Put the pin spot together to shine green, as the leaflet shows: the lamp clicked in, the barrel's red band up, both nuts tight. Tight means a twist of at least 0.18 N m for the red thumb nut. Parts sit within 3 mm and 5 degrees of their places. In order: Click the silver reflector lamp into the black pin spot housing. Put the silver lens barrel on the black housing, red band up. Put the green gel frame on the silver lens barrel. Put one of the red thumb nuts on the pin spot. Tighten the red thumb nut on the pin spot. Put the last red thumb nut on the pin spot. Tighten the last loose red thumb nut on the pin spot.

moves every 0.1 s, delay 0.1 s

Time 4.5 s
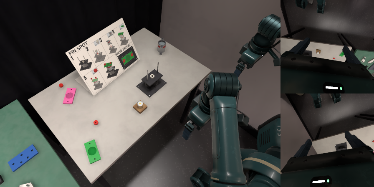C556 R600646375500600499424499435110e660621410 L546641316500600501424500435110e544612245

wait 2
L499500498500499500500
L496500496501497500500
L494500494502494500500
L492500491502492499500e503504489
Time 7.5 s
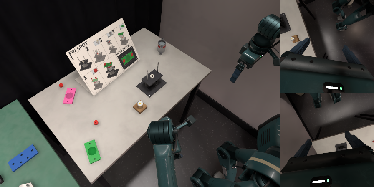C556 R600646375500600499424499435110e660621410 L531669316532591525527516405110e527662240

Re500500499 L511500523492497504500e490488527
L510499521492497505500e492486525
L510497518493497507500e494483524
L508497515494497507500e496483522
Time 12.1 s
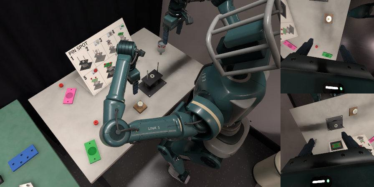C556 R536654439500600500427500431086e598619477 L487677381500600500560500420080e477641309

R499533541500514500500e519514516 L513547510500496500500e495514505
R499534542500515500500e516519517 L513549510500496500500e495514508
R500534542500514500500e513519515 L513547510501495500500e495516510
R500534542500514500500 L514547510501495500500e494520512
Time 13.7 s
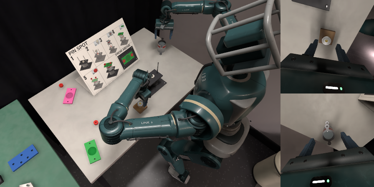C556 R535712510500600499400500508086e608650492 L498722390499600500570501429060e473658320

R499520509
R499511503 L500500500
hold
hold
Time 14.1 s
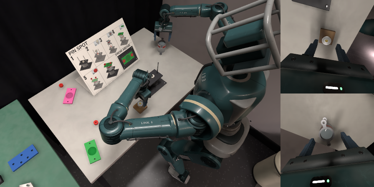C556 R535718512500600500401500510086e607652492 L498722390499600500570501429060e473658320

hold
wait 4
L499505501
L499510502
L499515502
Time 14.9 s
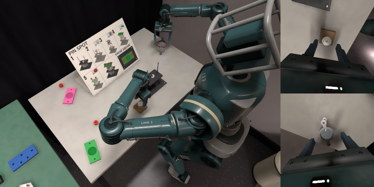C556 R535718512500600500401500510086e607652492 L497725390499600500570501429060e473659320

L499518501500500499500
L500517500
L500513499
L500506500
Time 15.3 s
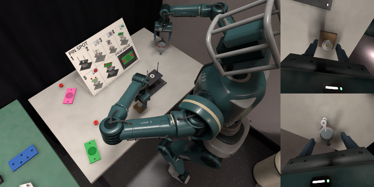C556 R535718512500600500401500510086e607652492 L497731390500600500570500429060e473663321

hold
L500500500
hold
L500500500500500500460
L500500500500500500460
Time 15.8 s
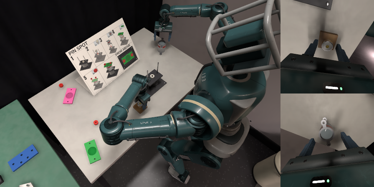C556 R535718512500600500401500510086e607652492 L497732390500600500570500429059e473663321

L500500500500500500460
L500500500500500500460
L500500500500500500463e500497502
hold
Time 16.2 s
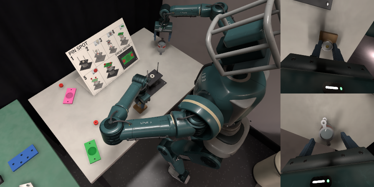C556 R535718512500600500401500510086e607652492 L497732390500600500570500429033e473662321

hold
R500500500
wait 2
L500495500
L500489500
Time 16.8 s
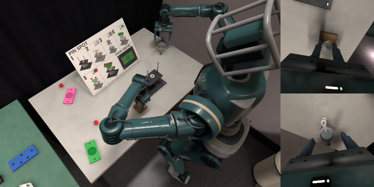C556 R535718512500600500401500510086e607652492 L497731390500600500570500429033e473662321

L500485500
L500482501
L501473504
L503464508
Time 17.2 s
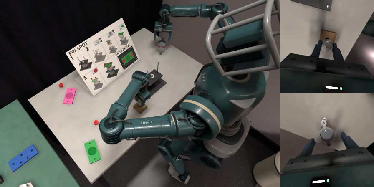C556 R535718512500600500401500510086e607652492 L497723391500600500570500429035e473658321

L507459516
L510459523499499500500e500477526
L512460528
L512462531
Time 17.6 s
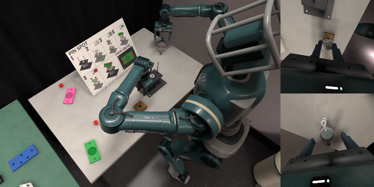C556 R535718512500600500401500510086e607652492 L501705400500600500571500429033e473649331

L513463532
L514464533
L515467535
L516471537
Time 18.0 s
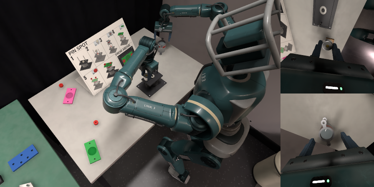C556 R535718512500600500401500510086e607652492 L507689414501600500571499429033e477641347

L517484539
L517498539
L513516531
L507530518e505510517
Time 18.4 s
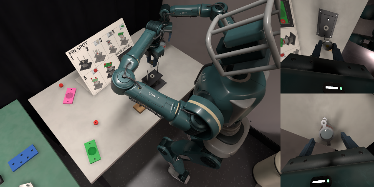C556 R535718512500600500401500510086e607652492 L514687430500600499571499429033e483640363

L503536508
L501535503
L501528500
L500520499
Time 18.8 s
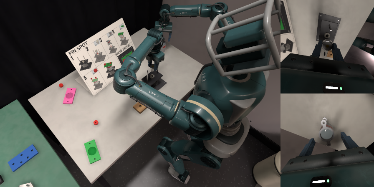C556 R535718512500600500401500510086e607652492 L515702432500600500571499429033e482646365

L500510500
hold
L500500500
hold
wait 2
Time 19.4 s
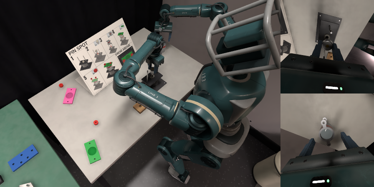C556 R535718512500600500401500510086e607652492 L515704432500600500571500429033e482647365

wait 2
L500506502
L501513503
L501515502
L500512501
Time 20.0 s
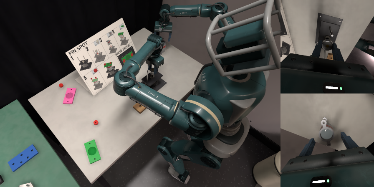C556 R535718512500600500401500510086e607652492 L515709433500600500571500429033e482649366

L500510500
L500508500
L500505500
hold
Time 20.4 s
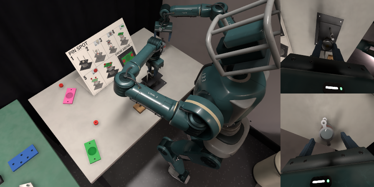C556 R535718512500600500401500510086e607652492 L515712433500600499571499429033e482651366

L500500501
hold
L500500501
L500502501
L500504501
L500505501
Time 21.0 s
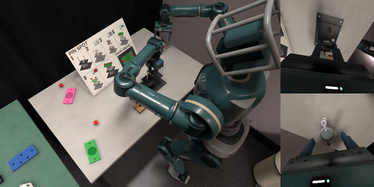C556 R535718512500600500401500510086e607652492 L515712433500600499571499429033e482651366

L500505501
L500505501
L500505501501500501500
hold
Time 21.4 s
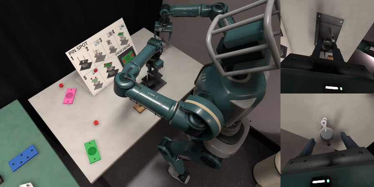C556 R535718512500600500401500510086e607652492 L515713433500600499571499429033e482652366

hold
L500501501
L500499501
L500498501
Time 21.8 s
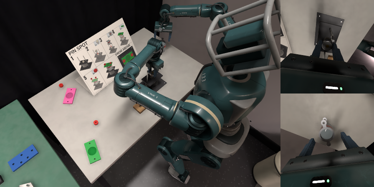C556 R535718512500600500401500510086e607652492 L515713433500600499571500429033e482652366

hold
hold
R502508500500502500500 L500499501501500500540
R503516500500503500500 L500500501501500500540
R503522501500502500500 L500501500500500501540
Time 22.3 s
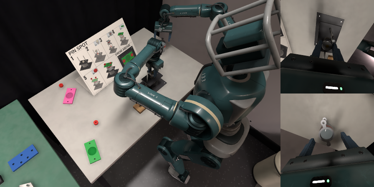C556 R535720512500600500401500512086e607654493 L515713433500600500571500429042e482652366

R501524501 L500501500500500500535
R500524500 L500500500500500500500
R499519500
R500511500
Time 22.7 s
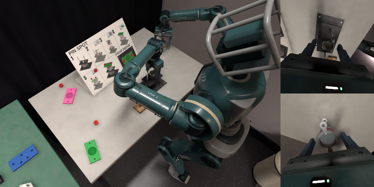C556 R535730512500600500401500513086e606658493 L515713433500600500571500429078e482652366

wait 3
R500500500500500500460
R500500500500500500460
R500500500500500500460
hold
